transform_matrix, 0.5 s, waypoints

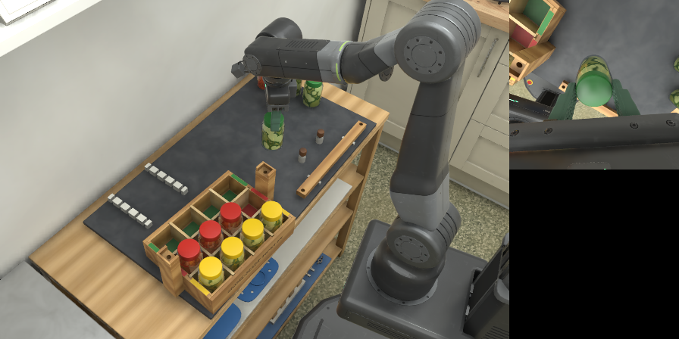R 462 -149 204, 0 -1 -100, 48 -88 1, 47. Base. Camera 158 679 1056, 25 -59 -77, -91 -42 3
matrix: 0.876 0.482 0.001 0.462 0.482 -0.876 -0.008 -0.149 -0.003 0.007 -1.000 0.204; gripper: 0.047
base: 0.000 0.000 0.000

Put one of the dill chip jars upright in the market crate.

matrix: 0.876 0.482 0.002 0.519 0.482 -0.876 -0.001 0.044 0.001 0.002 -1.000 0.211; gripper: 0.037
